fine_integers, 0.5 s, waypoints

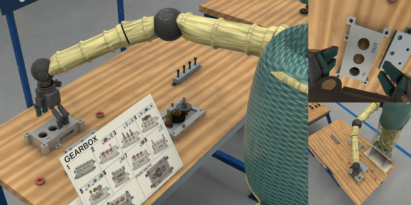R 955 73 86, 0 0 -100, -99 15 0, 112. Base. Camera -146 1079 1242, 43 -68 -60, -86 -52 -2
95513,7257,8620,20501,-23790,-2,11185,0,0,0

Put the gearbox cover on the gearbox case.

95634,7163,2782,20428,-23828,-44,11182,1,0,-5
